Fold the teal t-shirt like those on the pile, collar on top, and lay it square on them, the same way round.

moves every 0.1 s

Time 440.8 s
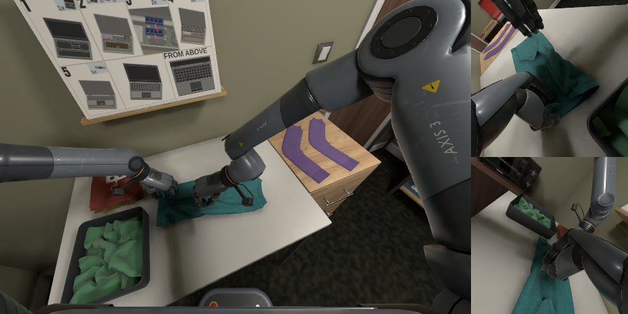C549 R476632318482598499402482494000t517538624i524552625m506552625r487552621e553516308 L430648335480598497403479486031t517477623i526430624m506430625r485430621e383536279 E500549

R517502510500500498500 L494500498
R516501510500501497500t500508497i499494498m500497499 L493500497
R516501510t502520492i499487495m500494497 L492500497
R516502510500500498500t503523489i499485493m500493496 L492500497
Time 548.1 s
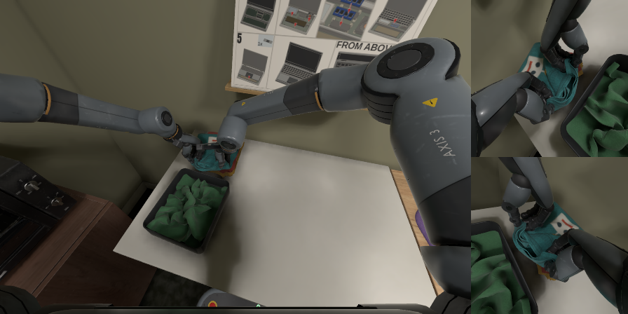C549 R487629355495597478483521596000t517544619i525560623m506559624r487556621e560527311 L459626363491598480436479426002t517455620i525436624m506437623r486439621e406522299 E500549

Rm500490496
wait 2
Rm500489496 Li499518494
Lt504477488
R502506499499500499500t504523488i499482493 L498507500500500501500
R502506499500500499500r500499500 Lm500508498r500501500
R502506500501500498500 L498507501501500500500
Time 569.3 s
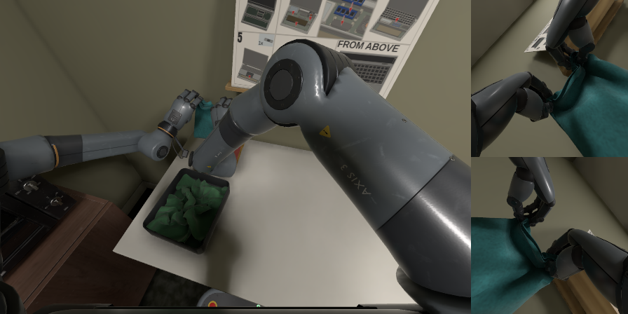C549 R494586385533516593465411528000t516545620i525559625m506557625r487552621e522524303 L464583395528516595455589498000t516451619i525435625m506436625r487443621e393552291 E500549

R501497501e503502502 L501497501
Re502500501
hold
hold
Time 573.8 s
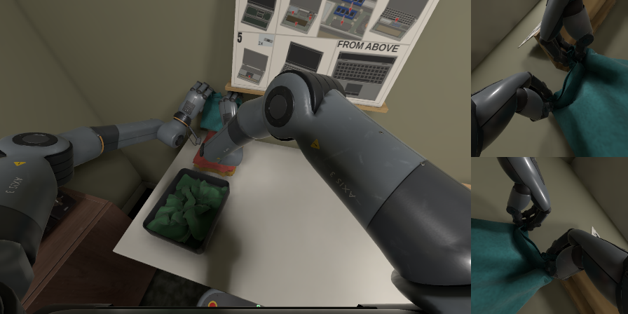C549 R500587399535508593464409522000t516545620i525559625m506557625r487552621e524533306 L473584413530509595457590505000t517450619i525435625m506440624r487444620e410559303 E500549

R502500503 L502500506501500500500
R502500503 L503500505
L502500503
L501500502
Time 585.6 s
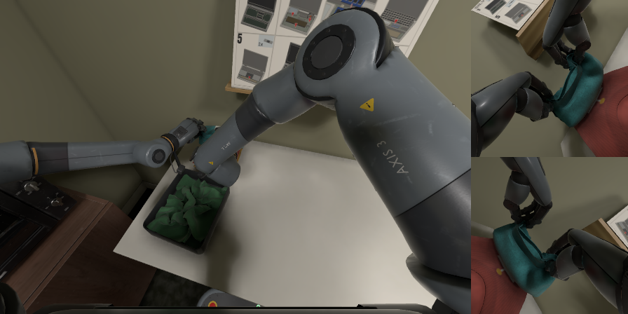C549 R494612374522570568477436573000t516545620i525559625m506557625r487552621e532519305 L464611383517570570442564450000t517451620i525435625m506441624r487444620e388547286 E500549

R499506495495500501500 L499505494496499502500
R499506495495499501500 L498505494495499502500
R499506495495499502500 L499505494494500502500
R499507495494500502500 L499506494494500502500
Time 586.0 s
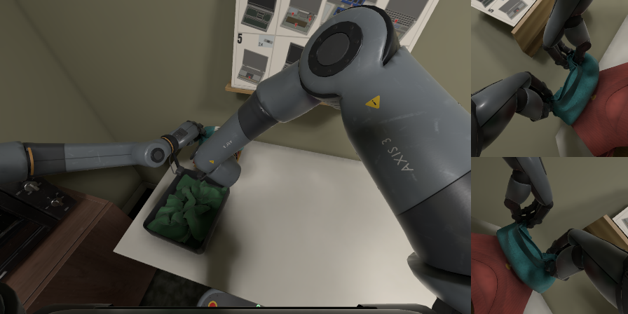C549 R493615372520575563478441578000t516545620i525559625m506557625r487552621e534518306 L464614381515575564440558445000t517451620i525435625m506441624r487444620e387546285 E500549

R499507494493500502500 L499506494494500502500
R499507495493500502500 L499506494494500501500
R500507495494500502500 L499506493493500501500
R500507495494500502500 L498506493493500502500
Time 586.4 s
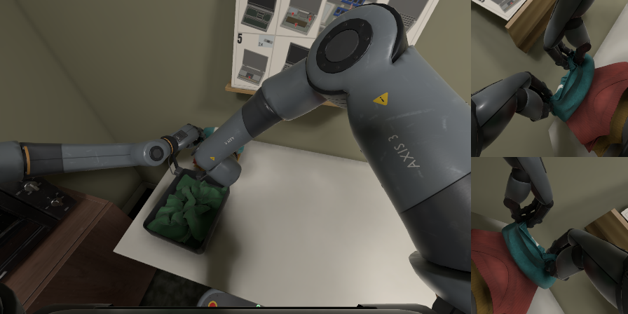C549 R493619369518581555480448583000t516545620i525559625m506557625r487552621e536518306 L463617378513582556439552439000t516451620i525435625m506441624r487444620e387545285 E500549

R499507494493499501500 L498506494494500502500
R499506495493500501500 L499506494494500502500
R499506495494500502500 L499506495493500502500
R499507495494500502500 L499506495493500502500
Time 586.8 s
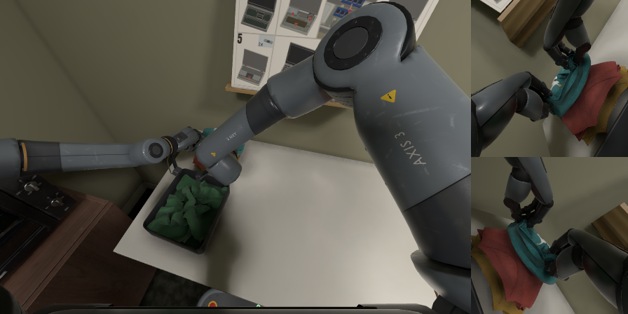C549 R492622366516587547481456588000t516545620i525559625m506557625r487552621e539518307 L462620375510587548438544435000t516451620i525435625m506441624r487444620e387543285 E500549

R500507495494500502500 L500506495494500502500
R500506496494500502500 L499505495495500502500
R500505497495500501500 L499504496495500502500
R500504497495500501500 L499504496495500501500
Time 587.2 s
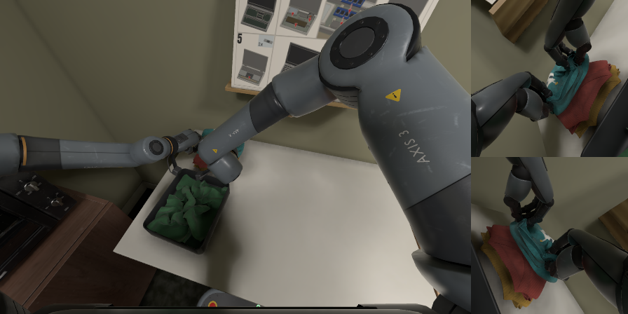C549 R492624365514591540482463591000t516545620i525559625m506557625r487552621e541518307 L462622373508591541437537431000t516451620i525435625m506441624r487444620e388540287 E500549

R499504497495500501500 L499505496496500501500
R499503498496500501500 L499504497497500501500
R500502499 L500502498498500501500
L500500499
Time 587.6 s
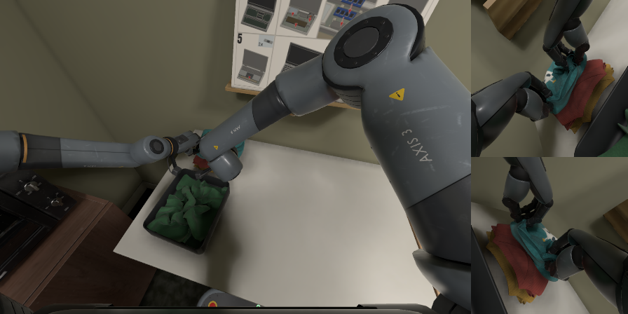C549 R492626364513593536482467593000t516545620i525559625m506557625r487552621e542518308 L462624372507592538437533430000t516451620i525435625m506441624r487444620e389538287 E500549

hold
hold
hold
hold
L500500500
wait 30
R500500498
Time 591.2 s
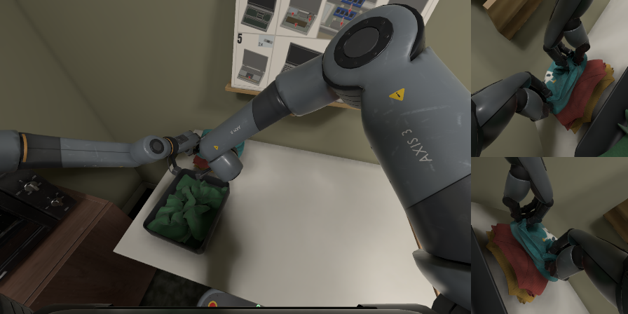C549 R492626364513593536482467593000t516545620i525559625m506557625r487552621e542518308 L462623372507592538437533430000t516451620i525435625m506441624r487444620e389538287 E500549

L500500499499500500500
R499500498 L499500498
R499500497 L499500497
R499500496499500500500 L499501497
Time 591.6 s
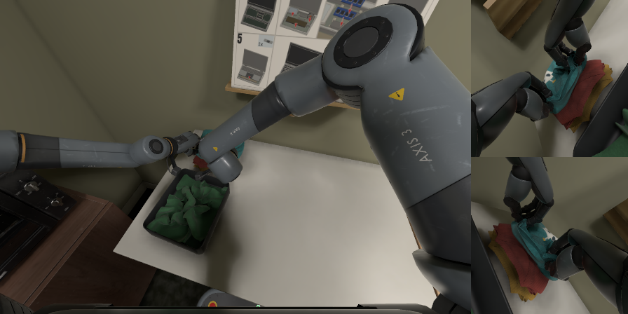C549 R492626362513593536482467593000t516545620i525559625m506557625r487552621e542518308 L461624371507593537437533430000t516451620i525435625m506441624r487444620e389538287 E500549

R499500496 L499501497499500500500
R499501497499500501500 L499501497
R499501496 L499500497
R499501496499500500500 L499501496499500501500
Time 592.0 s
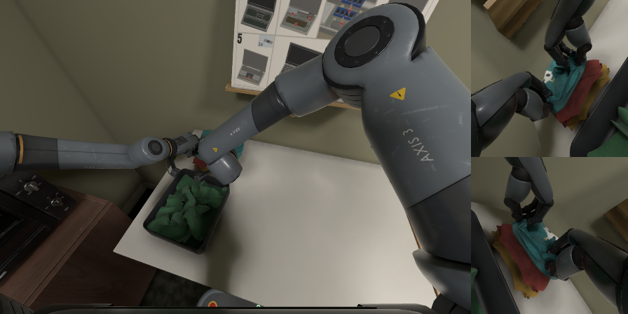C549 R491626361512593534482468593000t516545620i525559625m506557625r487552621e542518308 L461624370507593536437532429000t516451620i525435625m506441624r487444620e388538286 E500549

R499500496 L499500496
R499500496499500500500 L500500496
R499501496 L499501497499501500500
R500501497 L499501497
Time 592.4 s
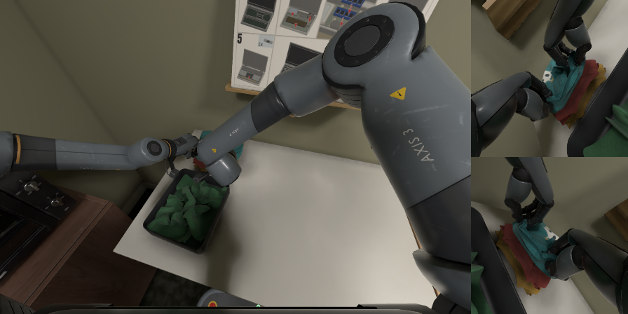C549 R491626359512593533482469593000t516545620i525559625m506557625r487552621e542518308 L460624369507594535436531429000t516451620i525435625m506441624r487444620e388537286 E500549

R500501497 L499500498499500500500
R499500498499500500500 L500500498
R499500498 L500500498
hold
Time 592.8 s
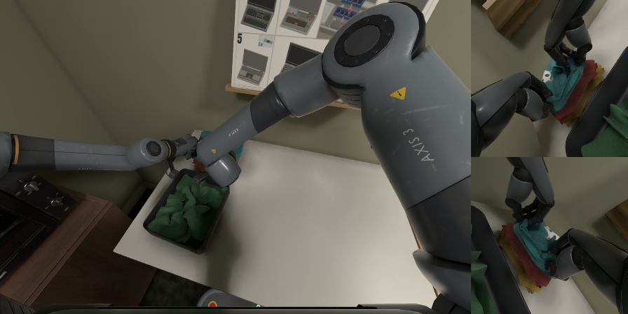C549 R490627358512594533482470594000t516545620i525559625m506557625r487552621e542518307 L460624368507594534436530429000t516451620i525435625m506441624r487444620e388537286 E500549

hold
hold
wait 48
L500500500499500501500
R500499500499500501500t504518491i499486494m500493496r500504501 Lt504486492i499518494m500504498r500497501
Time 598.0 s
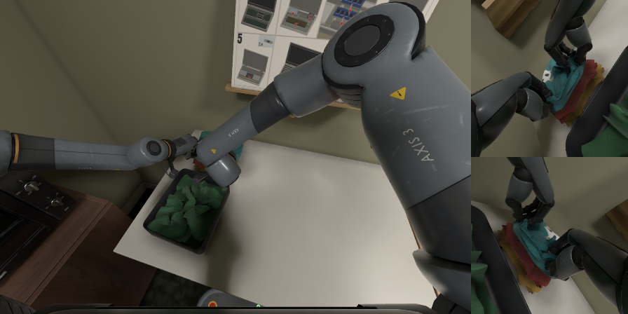C549 R490627358512594533482470594000t516545620i525559625m506557625r487552621e542518308 L460624368506594534436530429000t516451620i525435625m506441624r487444620e388536286 E500549

R500499500498500501500t502497500i500500498m500505499r499509501 L500499500498500501500t501507501i500505498m500494500r499490501
R501499500497500501500t501479503i501512500m500515500r498520501 L500499500497500501500t500526504i501493499m500486501r499485500
R501499500497500501500t501474503i501515500m500516500r499515500 L500499500497500501500t500529504i501490500m500485502r499489500
R500499500497500501500t500476502i501514500m500513500r499509499 L500499500497500501500t500525502i501489500m500490501r499491500
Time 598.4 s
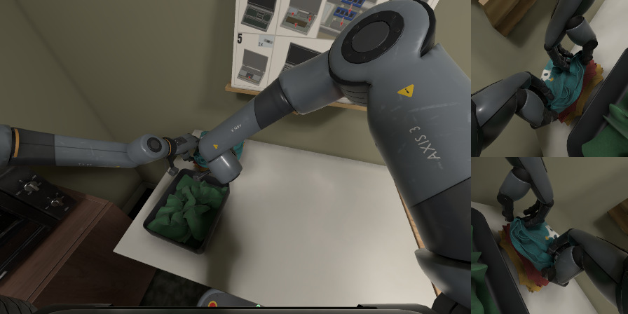C549 R490626358511595528483474595030t517525623i526571624m506572625r485569622e543517308 L460624368505595530436526428031t517475624i526428625m506428625r485430621e390534287 E500549

R500499500497500500500t500489501i501506500m500505500r499506499 Lt500511500i500495500
R500499500498500500500t499497500i500501500 L500499501498500500500t500503500i500499500
R500499500498500501500t500501500 L500500500497500500500t500499500
L500499500498500501500
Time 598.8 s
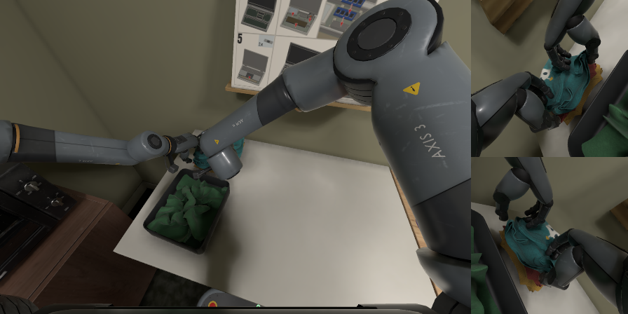C549 R491626358510596525483477596039t517519623i526574624m506574625r485574621e545517308 L460624368504596526436523427039t517481623i526426625m506426625r485426621e391532288 E500549

R500500500 L501499500
hold
hold
hold
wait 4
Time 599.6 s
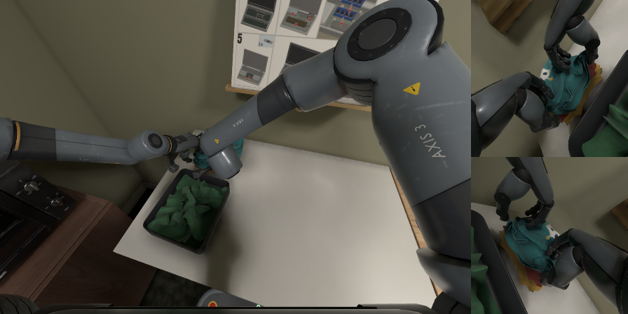C549 R490626358510596525483477596039t517519623i526574624m506574625r485574621e545517308 L460624368504596526436523427039t517481623i526426625m506426625r485426621e391531289 E500549

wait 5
R500497499499500500500 L500497500499500500500
R500493499498500500500 L500495499
R500491499 L500493499499500500500
R500491498499500501500 L499493499498500501500
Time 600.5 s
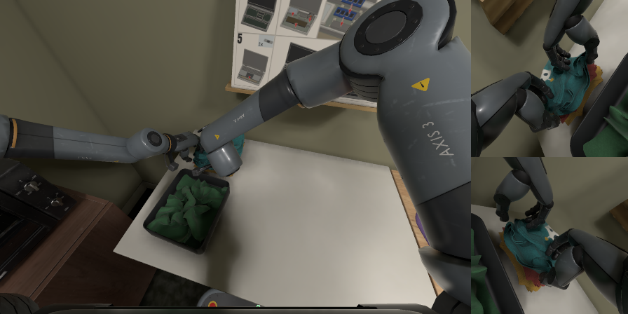C549 R490624358510597523483478596039t517519623i526574624m506574625r485574621e546515307 L460622367504597525436522426039t517481623i526426625m506426625r485426621e392529288 E500549

R500491498498500501500 L499492499
R500491499498500501500 L500492499498500500500
R500490499498500501500 L499492500498500500500
R500489499498500500500 L499491500498500501500
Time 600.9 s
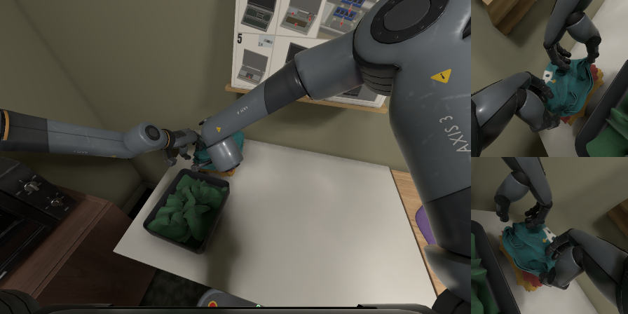C549 R490620357508597521483481597039t517519623i526574624m506574625r485574621e548512306 L460619367503597522436519426039t517481623i526426625m506426625r485426621e393525288 E500549

R500490498498500500500 L500490500498500501500
R501489499498500501500 L500490500498500501500
R503489499497500501500 L499490501497500500500
R504489499497500502500 L499489502496500500500
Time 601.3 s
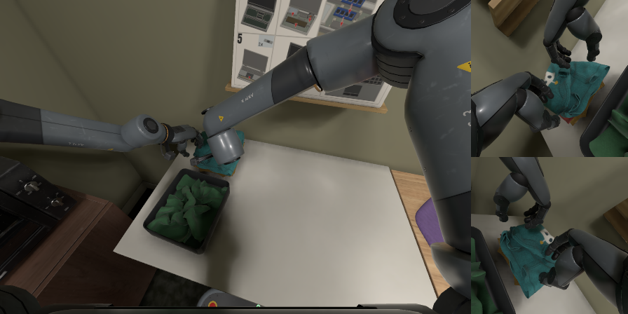C549 R491615357508598517484484597039t517519623i526574624m506574625r485574621e551509305 L460614367503598519435516425039t517481623i526426625m506426625r485426621e394520288 E500549

R507490498497500502500 L497489503496500500500
R510490497496500502500 L497489503496500500500
R513490496496500502500 L495489504496500500500
R515490496497500502500 L495489505497500501500
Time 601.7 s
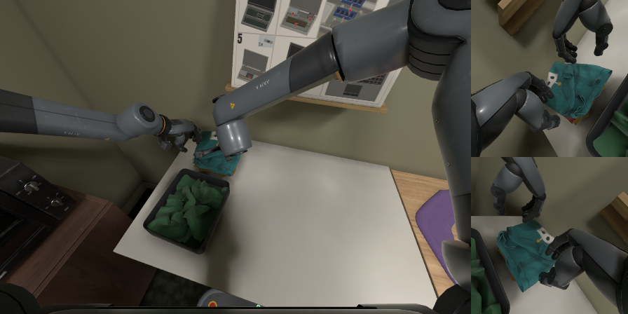C549 R495611355504599512484488598039t517519623i526574624m506574625r485574621e558505302 L458610369503599513435511425039t517481623i526426625m506426625r485426621e396516287 E500549

R517491495497500502500 L495490505497500501500
R518491495497500502500 L494490506496499500500e501498499
R519492495497500501500 L494490506496499500500
R518492494497500501500 L493490506497500500500
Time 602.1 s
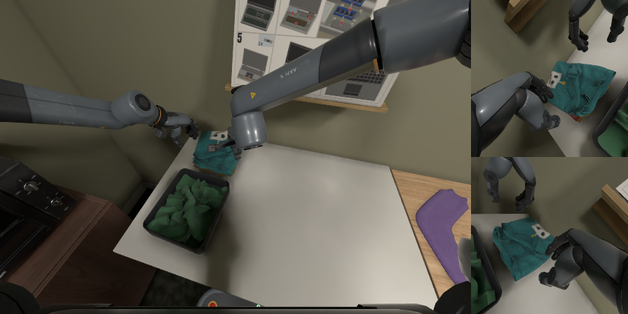C549 R502607353502600508484492598039t517519623i526574624m506574625r485574621e567502299 L456605371502600508436507424039t517481623i526426625m506426625r485426621e397514287 E500549

R518493495497500501500 L494491506497500500500
R518494495497500501500 L494492506497500500500e499503500
R517494496498500501500e516495489 L495493506498500500500e497505501
R515495496498500501500e514495490 L495494505498500500500
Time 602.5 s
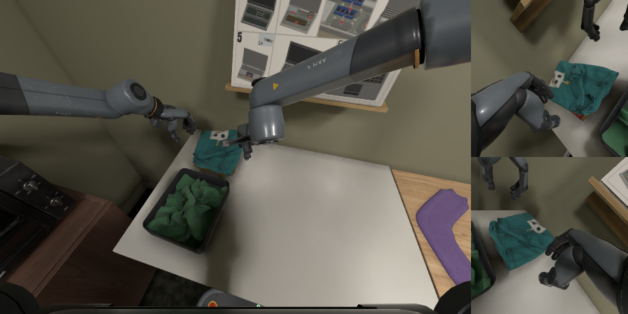C549 R510603351500600505484495599039t517519623i526574624m506574625r485574621e575500294 L453601373502600504436504424039t517481623i526426625m506426625r485426621e396515287 E500549

R508497497 L497496503
L499498501
hold
hold
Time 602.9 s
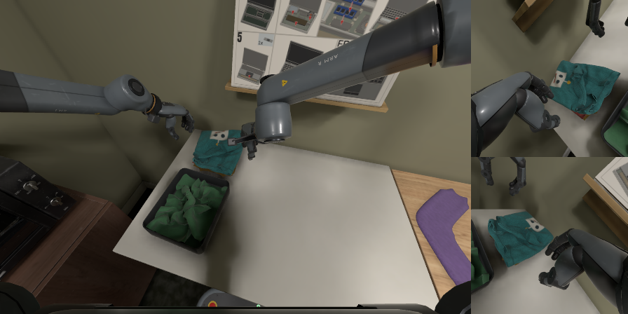C549 R512603350500600503484497599039t517519623i526574624m506574625r485574621e577499293 L452600374502600503436503424039t517481623i526426625m506426625r485426621e396515287 E500549

R500500500
hold
R499500501
R496500504
R493500507500501500500
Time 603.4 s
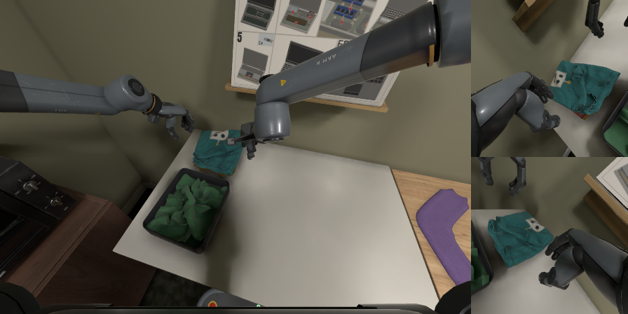C549 R511603350500600503484497599039t517519623i526574624m506574625r485574621e577499294 L452600374502600503436503424039t517481623i526426625m506426625r485426621e396515287 E500549

R491500509
R490500510
R489501511499501500500
R488501512
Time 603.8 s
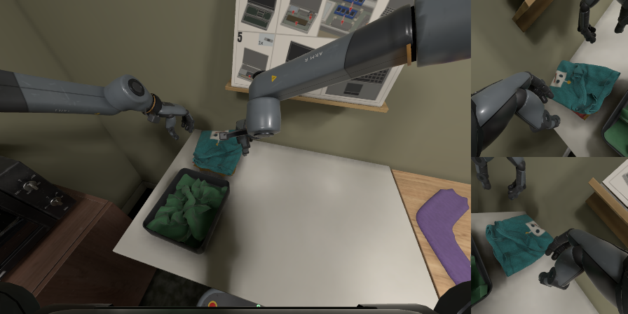C549 R507603355500600503486497599039t517519623i526574624m506574625r485574621e573501296 L452600374502600503436503424039t517481623i526426625m506426625r485426621e396515287 E500549

R487501513500501501500
R487502513500502501500
R487502514
R487502514500501500500
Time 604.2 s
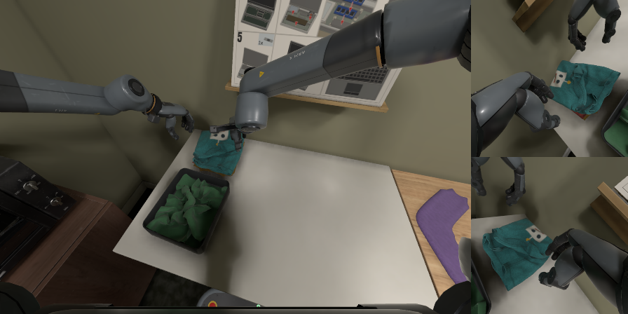C549 R501604361499600502488498599039t517519623i526574624m506574625r485574621e568504300 L452600374502600503436503424039t517481623i526426625m506426625r485426621e396515287 E500549

R487503514500501500500
R487503514500501500500
R488504515500502500500
R489504514500502500500
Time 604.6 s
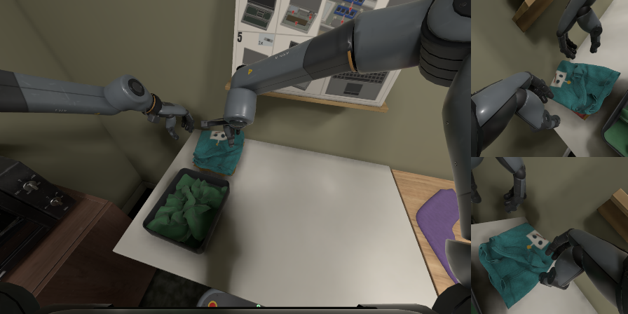C549 R496605367500600501490499599039t517519623i526574624m506574625r485574621e562509304 L452600374502600503436503424039t517481623i526426625m506426625r485426621e396515287 E500549

R489506513500502500500
R490507513 L500500499
R491508512499501500500
R492508511499502501500
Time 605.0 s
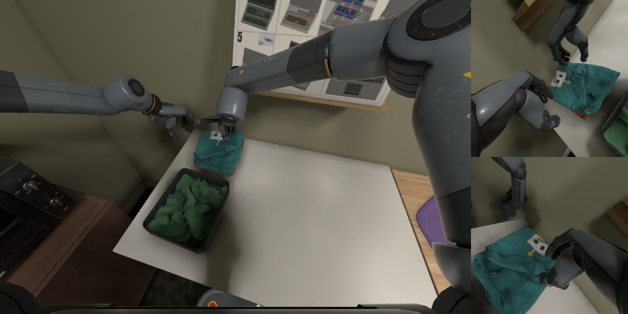C549 R491608373500600500492500600039t517519623i526574624m506574625r485574621e557514307 L452600374502600503436503424039t517481623i526426625m506426625r485426621e396515287 E500549

R493508510
R494507508500501500500
R495506507500501500500
R497504505
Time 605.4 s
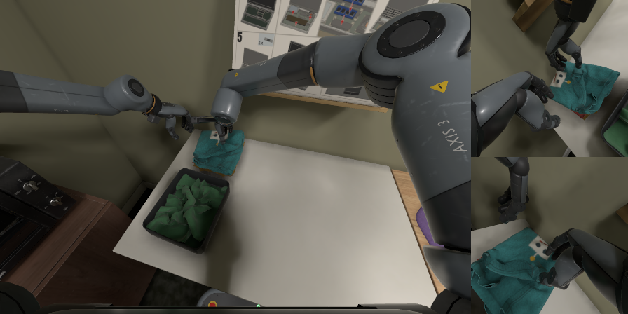C549 R488612377500600499494501600039t517519623i526574624m506574625r485574621e554519309 L452600374502600503436503424039t517481623i526426625m506426625r485426621e396515287 E500549

hold
hold
hold
R500501500
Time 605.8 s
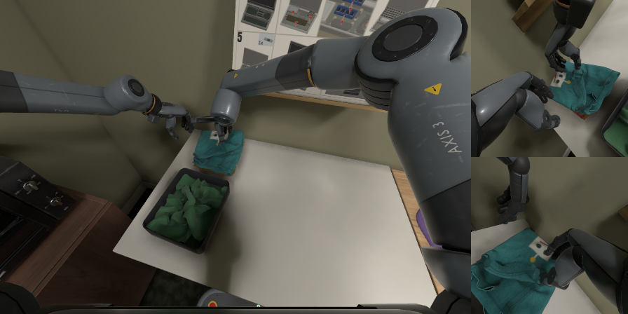C549 R488612377500600500494500600039t517519623i526574624m506574625r485574621e554519309 L452600374502600503436503424039t517481623i526426625m506426625r485426621e396515287 E500549

R500503500500499500500
R500505500500498500500
R501505499500497500500
R501506499500497500500
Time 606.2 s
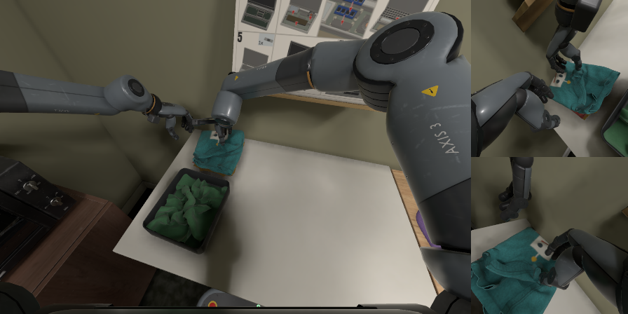C549 R488614377500600500492500600039t517519623i526574624m506574625r485574621e554520309 L452600374502600503436503424039t517481623i526426625m506426625r485426621e396515287 E500549

R501507499500497500500
R501507499500496500500
R500507499500496500500
R500508499500496500500e498502501
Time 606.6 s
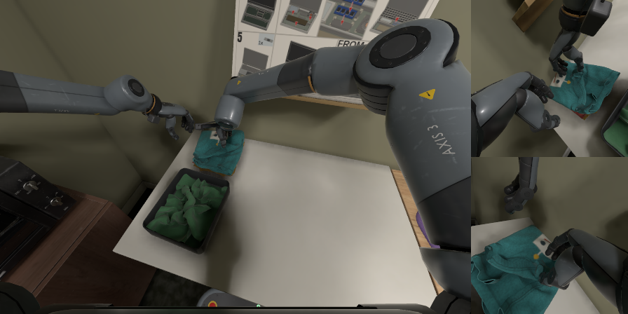C549 R488617377500600500486500599039t517519623i526574624m506574625r485574621e555522310 L452600374502600503436503424039t517481623i526426625m506426625r485426621e396515287 E500549

R501508499500496500500e498502501
R501507499501497500500e500503501
R501508499500497500500
R500507499500497500500
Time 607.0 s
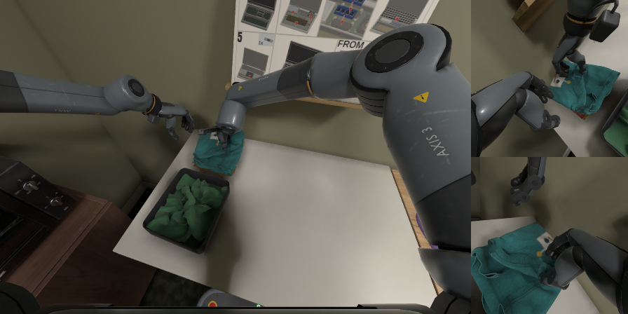C549 R489620377500600500482500598039t517519623i526574624m506574625r485574621e555523310 L452600374502600503436503424039t517481623i526426625m506426625r485426621e396515287 E500549

R501505500500497500500
R500504499500498500500
R500503500500499500500
R500502500500499500500
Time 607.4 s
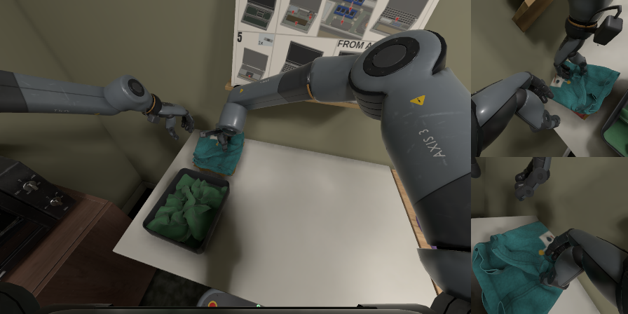C549 R489623376500600500478500598039t517519623i526574624m506574625r485574621e555525311 L452600374502600503436503424039t517481623i526426625m506426625r485426621e396515287 E500549

hold
hold
Rt500502500i500498500m500497500r500498500
Rt500504500i500496500m500495500r500495500
Rt500504500m500495500
